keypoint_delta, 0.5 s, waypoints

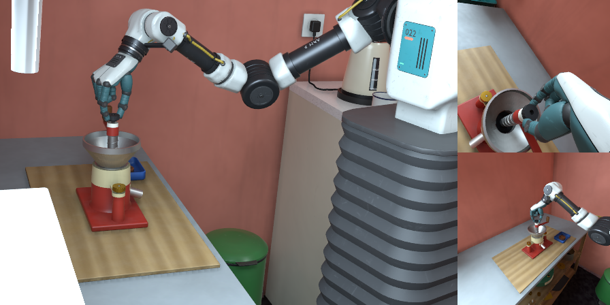R -226 466 1528, 0 100 0, -67 0 -74, 11, tips 15 29 124, 16 65 125, 7 45 63, -10 43 56, -22 42 51. Base. Camera 714, 3 33 94, 100 -8 0

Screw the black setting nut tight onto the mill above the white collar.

R500502500499500479501500520t502520494i503480493m500500500r500500500l501499501 B500500500
